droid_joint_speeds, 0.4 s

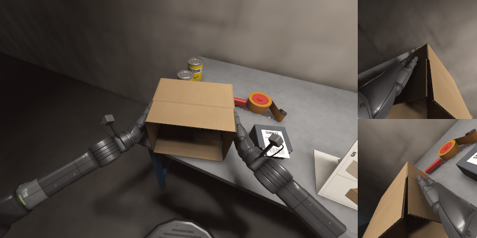R joints 7 41 -33 122 1 -26 134, 454 -92 136, 40 91 -10, 88 -41 -24, 31, tips 56 104 74, 27 145 95, 4 156 99, -18 146 96, -40 123 85. L joints 17 49 -42 117 9 -17 135, 466 94 137, 28 -95 -9, -92 -30 25, 30, tips 56 -104 74, 27 -144 96, 4 -155 100, -18 -145 98, -40 -123 85. Torso joints 273. Base. Head 5 47. Camera 98 7 598, 64 6 -77, 9 -100 0

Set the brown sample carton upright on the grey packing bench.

[0.61, 0.24, -0.12, 0.35, 0.77, -0.80, 0.12, 0.70, 0.000, 0.000, 0.000, 0.000, -0.001, 0.003, 0.002, -0.003, 0.003, 0.000, 0.000, 0.000, 0.000, 0.000, 0.000, 0.83, 0.31, -0.40, 0.30, 0.83, -0.61, 0.12, 0.69, 0.000, 0.000, 0.000, 0.000, -0.003, -0.001, -0.001, 0.002, 0.003, 0.000, -0.002, -0.004, 0.000, 0.000, 0.000, 0.000, 0.000, 0.000, 0.000, 0.00, 0.00]
